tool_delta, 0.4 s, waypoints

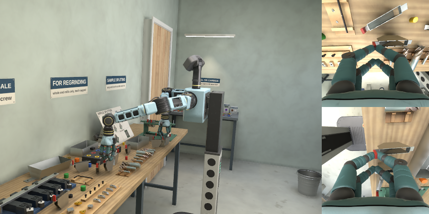R 48 514 2020, 0 100 0, -95 0 31, 0, tips 19 -7 130, 19 8 131, -19 4 130, -19 -5 130. L -274 514 1460, -1 100 0, 33 0 94, 0, tips 19 7 131, 19 -9 130, -19 -4 130, -19 6 130. Base. Camera 623, 1 14 99, 100 -5 0

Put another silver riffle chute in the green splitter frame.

R455523420498500525501t500523487i500463472m500468476r500532476 L504576448499500500500t500476485i500534476m500533474r500467475 B500500500
